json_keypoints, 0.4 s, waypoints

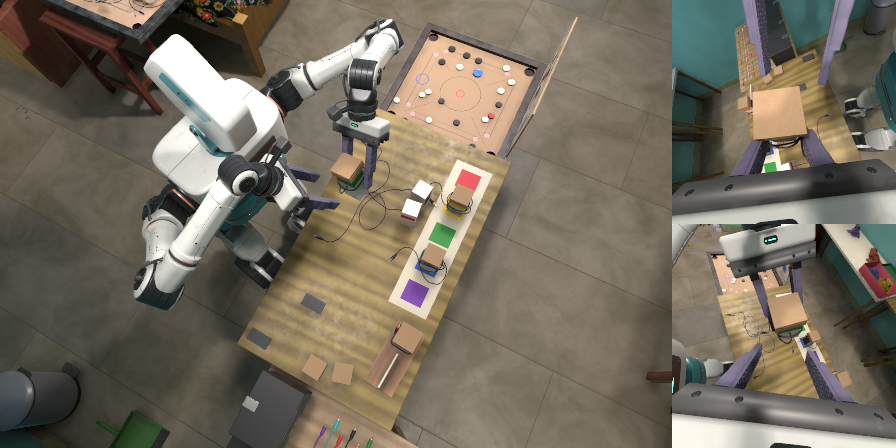R 377 44 434, 29 51 -81, 94 -30 15, 81. L 408 131 390, 30 -49 -82, -95 -11 -28, 52. Base. Camera 719 -214 1416, -26 20 -95, 77 64 -7
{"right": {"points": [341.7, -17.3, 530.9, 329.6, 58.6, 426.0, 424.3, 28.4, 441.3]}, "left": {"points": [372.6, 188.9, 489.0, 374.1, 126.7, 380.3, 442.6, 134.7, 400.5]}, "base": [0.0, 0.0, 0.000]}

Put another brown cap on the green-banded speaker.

{"right": {"points": [361.4, -43.7, 453.8, 353.6, 26.6, 344.6, 439.1, -26.0, 350.9]}, "left": {"points": [391.1, 200.9, 492.9, 413.5, 138.6, 388.2, 467.9, 163.3, 403.2]}, "base": [-0.3, -0.1, 0.000]}
